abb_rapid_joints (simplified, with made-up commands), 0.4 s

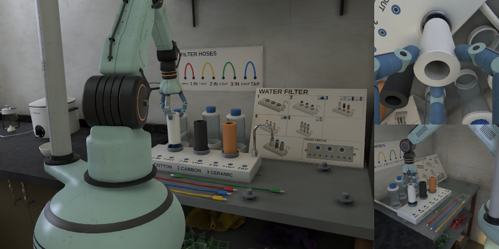R joints -37 36 89 -4 51 9, 445 339 196, 1 0 -100, 86 51 1, 45, tips 0 -30 146, 26 15 146, -26 16 146. Torso joints 318. Base. Camera -372 -605 495, 66 70 -27, 71 -70 -6
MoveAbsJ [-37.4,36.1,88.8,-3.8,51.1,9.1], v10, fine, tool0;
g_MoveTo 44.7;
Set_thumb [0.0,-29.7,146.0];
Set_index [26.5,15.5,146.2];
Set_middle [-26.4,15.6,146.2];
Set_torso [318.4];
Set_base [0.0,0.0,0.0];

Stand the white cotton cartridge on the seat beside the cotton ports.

MoveAbsJ [-37.2,38.3,90.1,-4.3,47.2,9.3], v80, fine, tool0;
g_MoveTo 30.3;
Set_thumb [0.0,-15.4,141.0];
Set_index [7.1,4.8,137.5];
Set_middle [-7.6,4.6,138.2];
Set_base [0.0,-0.1,0.0];
